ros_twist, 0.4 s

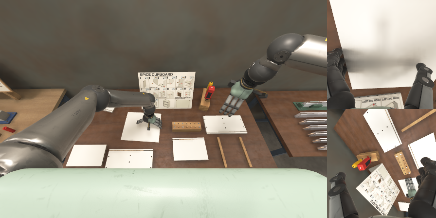R 505 -348 364, 25 -7 -97, -86 43 -26, 126, tips 0 -92 134, 23 90 136, 0 90 136, -23 90 136. L 520 108 14, 1 9 -100, 6 99 10, 126, tips 0 91 135, 23 -90 136, 0 -90 136, -23 -90 136. Base. Head 0 57. Camera 125 -2 854, 54 0 -84, 0 -100 0

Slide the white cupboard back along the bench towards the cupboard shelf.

right_twist: {linear: {x: 0.000, y: 0.000, z: 0.000}, angular: {x: 0.00, y: 0.00, z: 0.00}}
right_gripper: {position: 0.126}
right_thumb: {thumb_x: 0.000, thumb_y: 0.000, thumb_z: 0.000}
right_index: {index_x: 0.000, index_y: 0.000, index_z: 0.000}
right_middle: {middle_x: 0.000, middle_y: 0.000, middle_z: 0.000}
right_ring: {ring_x: 0.000, ring_y: 0.000, ring_z: 0.000}
left_twist: {linear: {x: -0.001, y: 0.096, z: 0.000}, angular: {x: 0.00, y: 0.00, z: 0.00}}
left_gripper: {position: 0.126}
left_thumb: {thumb_x: 0.000, thumb_y: 0.000, thumb_z: 0.000}
left_index: {index_x: 0.000, index_y: 0.001, index_z: 0.003}
left_middle: {middle_x: 0.000, middle_y: 0.001, middle_z: 0.003}
left_ring: {ring_x: 0.000, ring_y: 0.001, ring_z: 0.003}
cmd_vel: {linear: {x: 0.000, y: 0.000}, angular: {z: 0.000}}
head: {pan: 0.00, tilt: 0.00}
